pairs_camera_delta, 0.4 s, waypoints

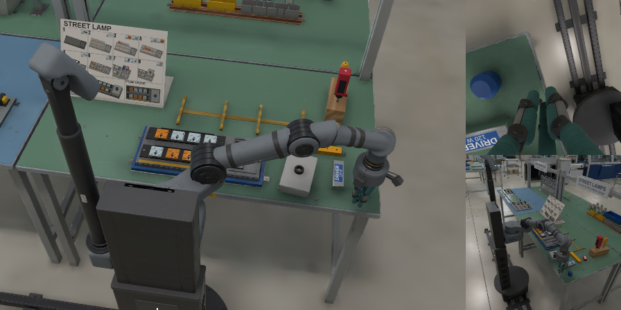R 420 153 1722, -4 65 76, 31 73 -61, 11. Base. Camera 1453, 3 -65 -76

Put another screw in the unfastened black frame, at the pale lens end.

position x=-48 y=-46 z=-11 rotation rx=+4.2 ry=-22.4 rz=-14.1 grip=-4 | base forward=+0 left=+0 turn_left=+0.0
